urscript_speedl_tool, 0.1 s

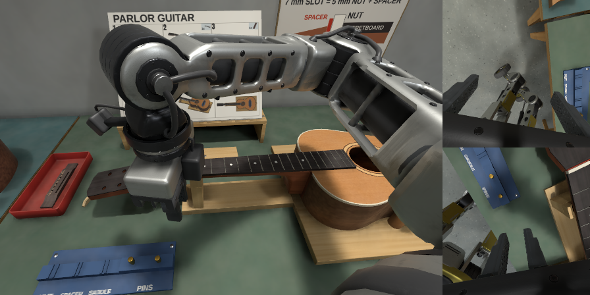R -67 280 190, 0 100 1, 12 -1 99, 24. L -399 247 -50, 0 100 0, 34 0 94, 110. Base. Head -30 41. Camera 1281, 0 66 75, 100 0 0

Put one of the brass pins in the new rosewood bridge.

speedl(in_tool([0.131, -0.060, 0.207, 0.02, 0.00, -0.50]), a=5) # right
rq_move(200) # right
speedl(in_tool([0.000, 0.000, 0.000, 0.00, 0.00, 0.00]), a=5) # left
rq_move(0) # left
set_base([0.000, 0.000, 0.00])
set_head([0.00, 0.00])
